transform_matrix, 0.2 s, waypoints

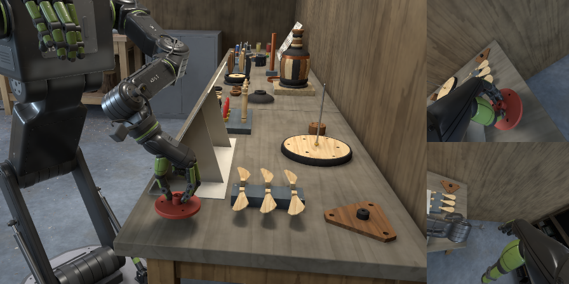R 448 -205 375, 0 0 -100, 100 0 0, 96, tips 15 -12 123, 21 106 124, 4 106 125, -13 107 122, -28 104 102. L 569 -50 70, 0 0 -100, -78 -63 0, 16, tips 15 -31 124, 24 -63 125, 6 -61 125, -10 -41 60, -21 -41 54. Base. Camera 1095 -523 464, -62 69 -36, 74 67 1
right matrix: 0.001 1.000 -0.003 0.448 1.000 -0.001 0.001 -0.205 0.001 -0.003 -1.000 0.375; gripper: 0.096; thumb: 0.015 -0.012 0.123; index: 0.021 0.106 0.124; middle: 0.004 0.106 0.125; ring: -0.013 0.107 0.122; little: -0.028 0.104 0.102
left matrix: 0.626 -0.780 -0.005 0.569 -0.780 -0.626 0.005 -0.050 -0.007 0.001 -1.000 0.070; gripper: 0.016; thumb: 0.015 -0.031 0.124; index: 0.024 -0.063 0.125; middle: 0.006 -0.061 0.125; ring: -0.010 -0.041 0.060; little: -0.021 -0.041 0.054
base: 0.000 0.000 0.000

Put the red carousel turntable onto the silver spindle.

right matrix: 0.001 1.000 -0.002 0.448 1.000 -0.001 0.001 -0.205 0.001 -0.002 -1.000 0.375
left matrix: 0.624 -0.782 -0.006 0.579 -0.782 -0.624 0.004 -0.036 -0.007 0.002 -1.000 0.102; gripper: 0.000; thumb: 0.016 -0.037 0.123; index: 0.023 -0.060 0.124; middle: 0.006 -0.059 0.124; ring: -0.010 -0.041 0.059; little: -0.020 -0.040 0.055
